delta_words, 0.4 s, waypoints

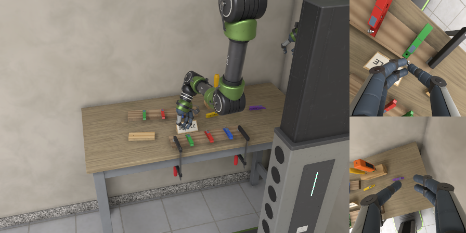R 572 676 1676, -8 87 49, 100 6 6, 25, tips 0 -22 145, 12 20 146, -12 21 146. L 39 964 1436, 2 100 2, -70 3 -72, 0, tips 0 8 145, 12 -10 147, -12 -6 146. Base. Camera 1038, 0 53 85, 100 1 0

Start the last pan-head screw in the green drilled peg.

R right 0 open 1t500500500i500499500m500500500 L right 8 down 14 tipaway 0t500495499i500507498m500500500 B500500500
